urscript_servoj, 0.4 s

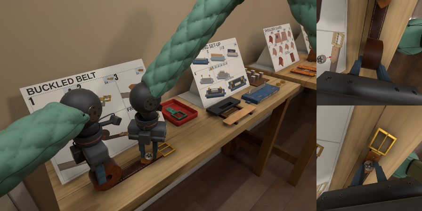R joints -34 146 19 129 115 -43 123, 594 -267 27, 0 0 -100, -93 -37 0, 30. L joints 89 19 -85 108 90 -95 -23, 654 -108 59, 0 1 -100, -93 36 0, 38. Torso joints 485. Camera 325 102 470, 46 -74 -50, -86 -51 -2
servoj([-0.5887, 2.5449, 0.3270, 2.2531, 2.0127, -0.7529, 2.1516]) # right
rq_move(186) # right
servoj([1.5573, 0.3398, -1.4812, 1.8808, 1.5736, -1.6605, -0.3958]) # left
rq_move(168) # left
set_torso([0.485])

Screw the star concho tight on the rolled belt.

servoj([-0.6042, 2.5132, 0.3575, 2.2543, 1.9783, -0.7894, 2.3195]) # right
rq_move(254) # right
servoj([1.5561, 0.3415, -1.4799, 1.8821, 1.5742, -1.6583, -0.3979]) # left
rq_move(255) # left
